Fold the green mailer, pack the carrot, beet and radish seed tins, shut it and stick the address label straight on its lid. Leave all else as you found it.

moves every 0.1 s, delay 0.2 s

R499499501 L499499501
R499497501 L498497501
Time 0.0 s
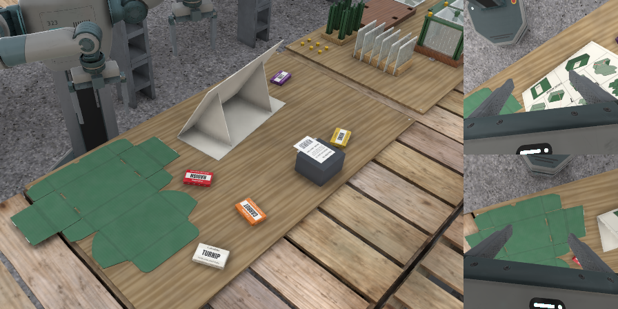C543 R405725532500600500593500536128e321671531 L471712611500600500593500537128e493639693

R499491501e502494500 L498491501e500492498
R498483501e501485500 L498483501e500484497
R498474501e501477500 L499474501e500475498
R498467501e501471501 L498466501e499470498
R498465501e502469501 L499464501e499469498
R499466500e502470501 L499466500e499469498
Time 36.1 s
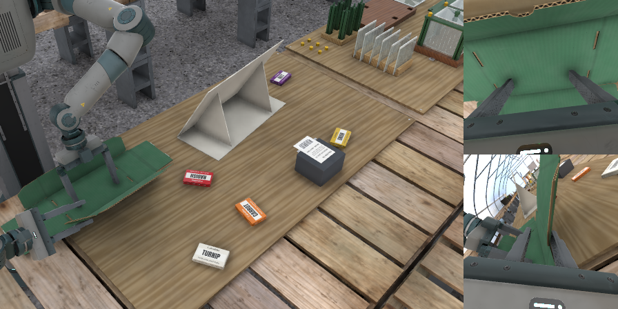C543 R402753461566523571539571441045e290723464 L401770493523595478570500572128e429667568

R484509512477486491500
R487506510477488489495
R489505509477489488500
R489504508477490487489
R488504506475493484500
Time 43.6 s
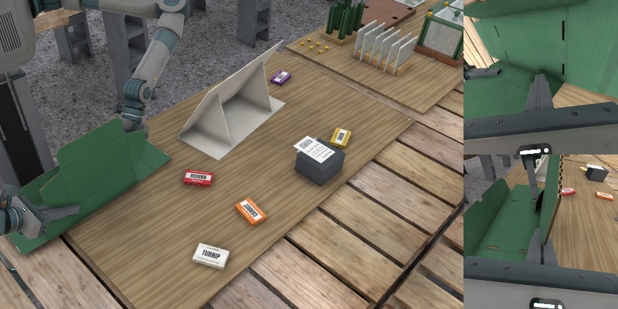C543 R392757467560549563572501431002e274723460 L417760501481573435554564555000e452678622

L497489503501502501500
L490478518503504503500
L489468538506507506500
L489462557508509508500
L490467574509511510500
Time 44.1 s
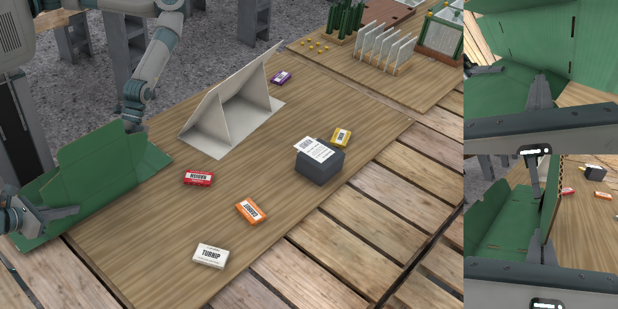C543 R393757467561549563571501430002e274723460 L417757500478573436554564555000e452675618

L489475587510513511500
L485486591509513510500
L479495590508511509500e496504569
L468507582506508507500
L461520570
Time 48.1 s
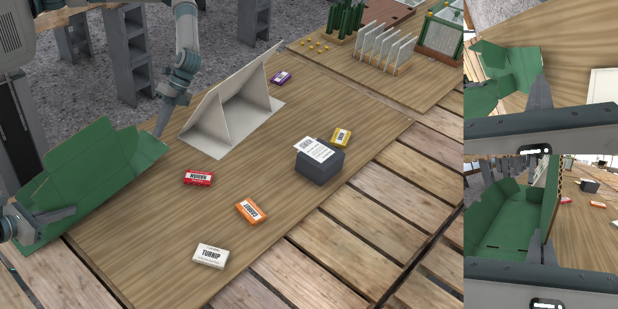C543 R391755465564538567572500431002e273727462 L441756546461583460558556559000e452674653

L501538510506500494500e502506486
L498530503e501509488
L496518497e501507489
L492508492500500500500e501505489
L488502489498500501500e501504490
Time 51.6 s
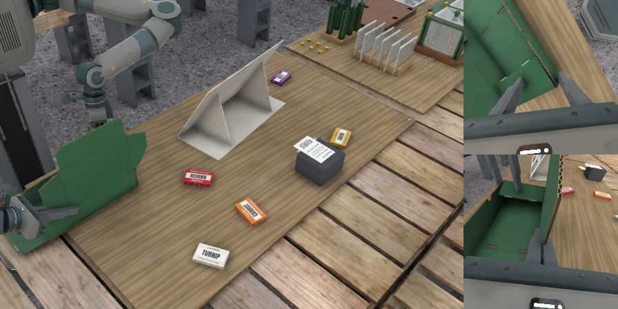C543 R392757466561550562571500430002e274723460 L403758521505597476471524593079e449680607

L517507508508533500500
L520505500504538500492
L521504492501543500500e501496502
L521503487500544500484e500497499
L519503483498544501500e499497496
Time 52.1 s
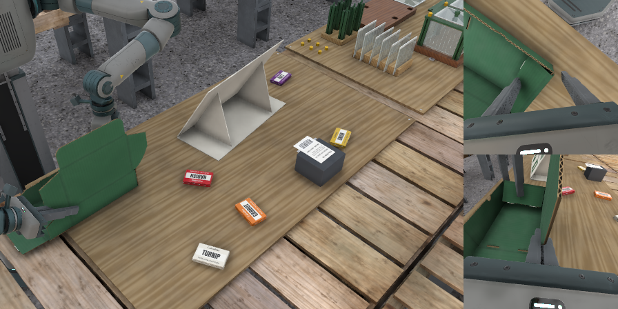C543 R392757466561549562571500430002e274723460 L408761523500600490509510599094e448677603

L515504483499542500485e496499488
L510506485505537496500e490498472
L506510489510530492490e485498461
L503516493509520492500e486501465
L503519498506511495484
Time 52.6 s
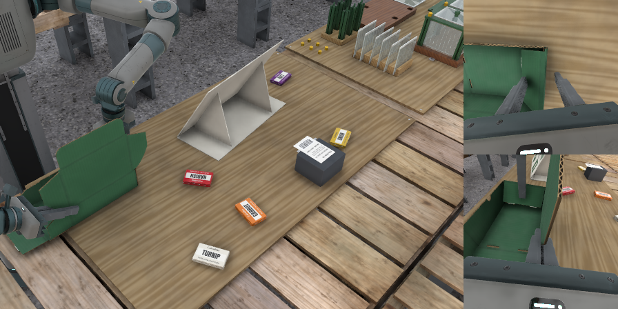C543 R392757466561549562571500430002e274723460 L413762517495600493560509580054e447676600

L504516502
L505511505501501499485
L505504506
L506502506501499499490
L506500507501499499490
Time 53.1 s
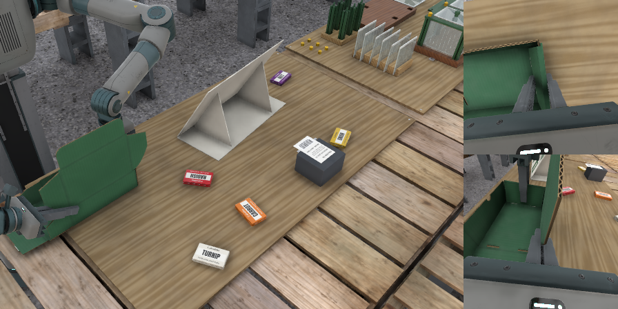C543 R392757466561549562571500430002e274723460 L414767516500600499570501571026e444677593

L506500506502499498490
L505499505502499498490
L504500504502499498492
L503500503502499499493
L501500502501500499495
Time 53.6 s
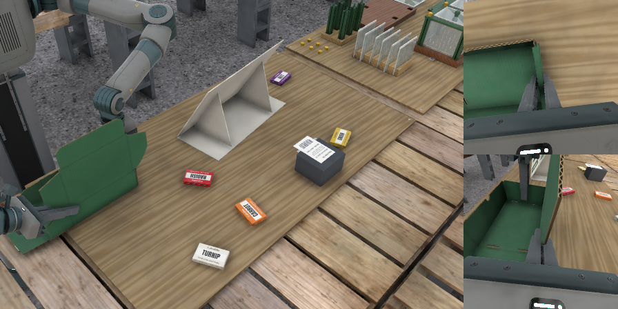C543 R392757466561549562571500430002e274723460 L415766517500600499570501571011e445677595

L501500502501500499495
hold
hold
L501501502500499500507
L501502502
L501504502
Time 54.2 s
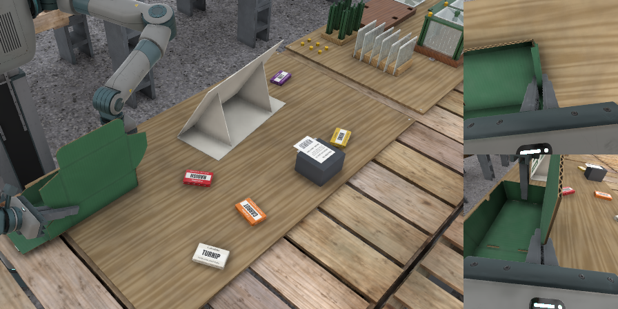C543 R392757466561549562571500430002e274723460 L416766517501600500570500571008e444677594

L501507502
L501510502
L501513502
L501515502500500500507
L501516502
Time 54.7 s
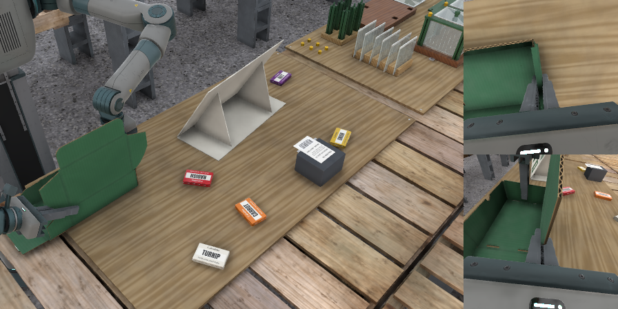C543 R392757466561549562571500430002e274723460 L416766517501600500570500571009e444677594

L501516502
L501514502
L501512502
hold
hold
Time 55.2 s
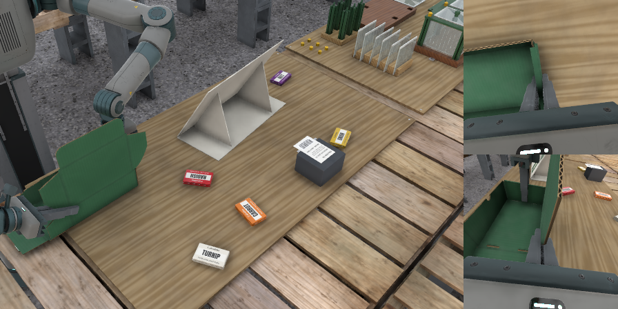C543 R392757467561549562571500430002e274723460 L416769517501600500570500571010e444678594

hold
hold
R501504500502500503500 L501505501500499500490
R502502500504500505500 L501502500500500499500
R502502499505500506500
R503502499505500506500
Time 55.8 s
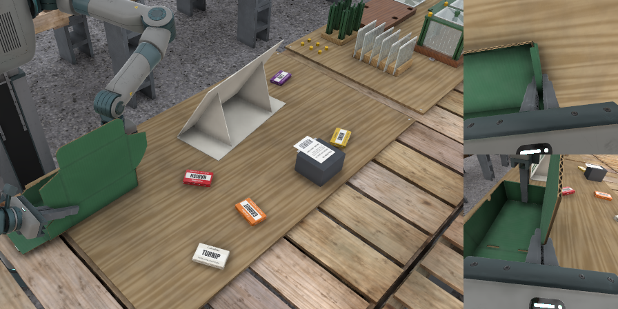C543 R392757466561549562571501430002e274723460 L416769517501600499570500571009e444679594

R502501499504500505500
R501501500502500504519
R501501501501500502500
R500501501
hold
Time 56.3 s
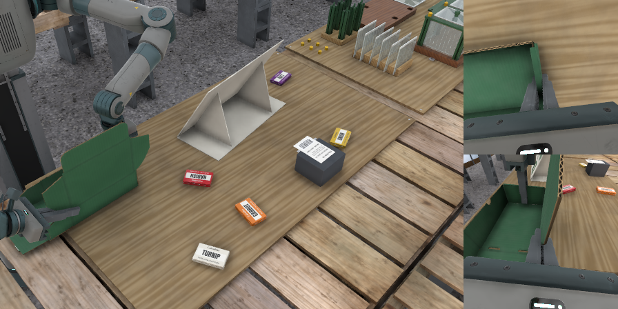C543 R393757466558549565571509430002e277722460 L416769517501600500570499571009e444679594

hold
hold
R498498498
R487489486
R474478471
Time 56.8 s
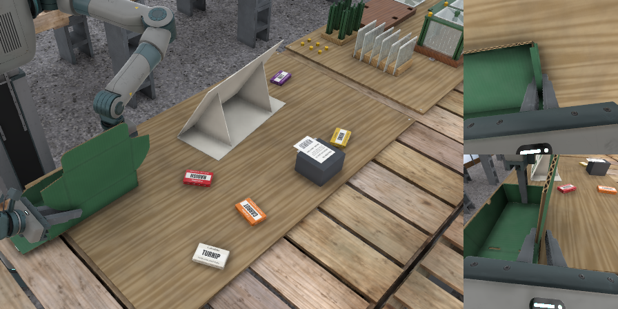C543 R393757466557550565571509430021e278722460 L416769517501600500570499571009e444679594

R465469459497498499500
R462467455494495496494
R470474461486489492500
R479485469478483487495
R489494478472479484500
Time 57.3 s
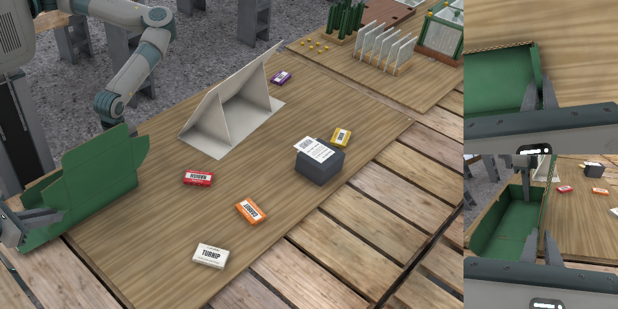C543 R383749454557551565573505432015e273717456 L416769517501600500570499571009e444679594

R495500483469477482500
R498503487468476482500
R499506490468476482496
R500506492468476482500
R501508494468476481495
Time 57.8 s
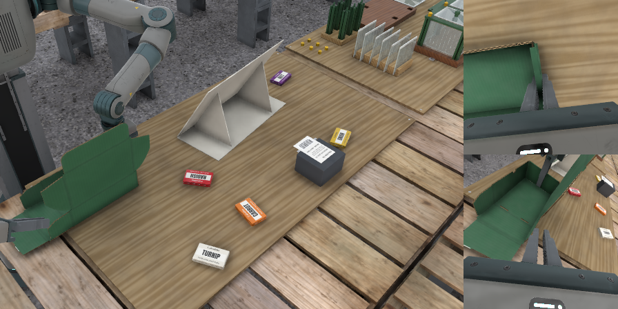C543 R379747445552562559585467459003e273711453 L416769517501600500570499571009e444679594

R502509497468476481500
R503511501468476481500
R503512505468476481500
R504513508468476481500
R505515511468476482500
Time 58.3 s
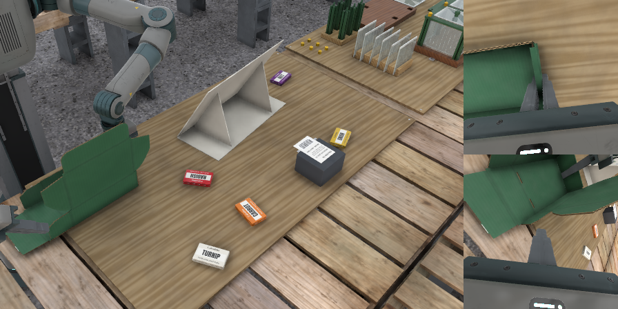C543 R380751443552572547579439507000e271711453 L416769517501600500570499571009e444679594

R505514512470477482500
R504510510478483487500
R502505506487490492500
hold
hold
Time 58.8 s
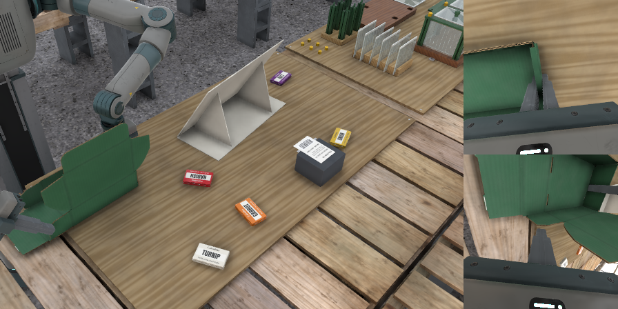C543 R381756446556575534556435552000e265715454 L416769517501600500570499571009e444679594

hold
hold
R503506507
R503512514500501500500
R495512524
R484508531
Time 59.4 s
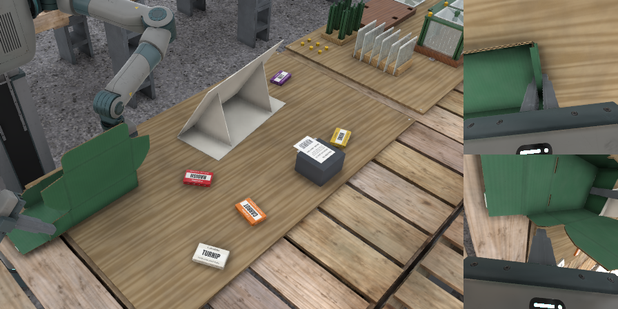C543 R382757447557575533554436555000e264715455 L416769517501600499570499571009e444679594

R480503540
R485500547499501499500
R498500551498502498500
R510499550496504496500
R522499543496505495500
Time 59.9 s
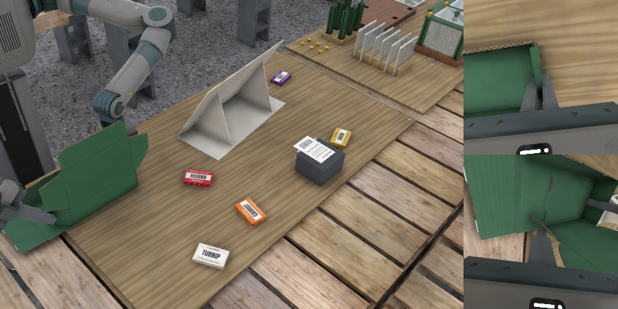C543 R377760460558575531554436554000e256718456 L416769517502600499571499570009e444679594

R530499534495506494500
R537499523496505495500
R539499513496505496500
R537498504
R531499498
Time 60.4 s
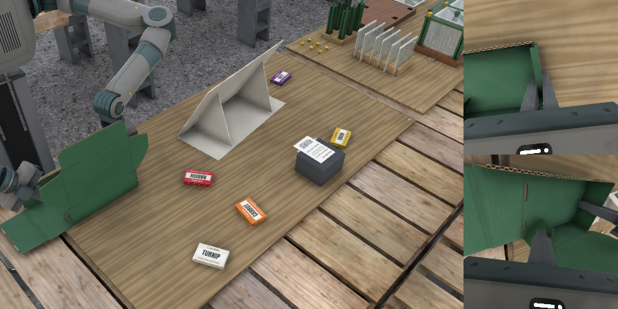C543 R386760474564573523554436554000e258723459 L416769517502600499571499571009e444679594

R521499496
R511497497500500499500 L499501501
R495488505501498500500
R479477512503496502500
R459467514505493506500
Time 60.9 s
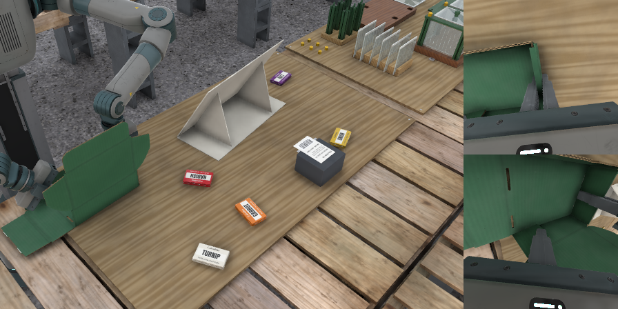C543 R396760473565573521554436554000e268725460 L416769517502600499569499572009e444679594

R441462512508491508500
R424467509510488510500
R412476508511487511500
R409486512510488510500
R412496517509489509500
